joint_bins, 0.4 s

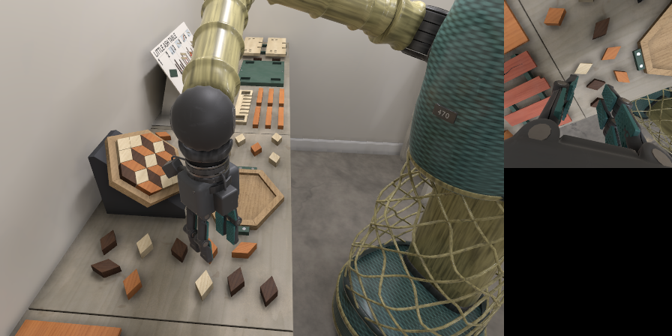R joints 110 14 65 85 112 73 -47, 797 76 146, 0 0 -100, -94 -35 0, 45. Torso joints 600. Base. Camera 900 472 584, -33 -74 -58, -92 40 0

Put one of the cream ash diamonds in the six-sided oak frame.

116 124 112 119 124 110 164 101 128 128 128 128
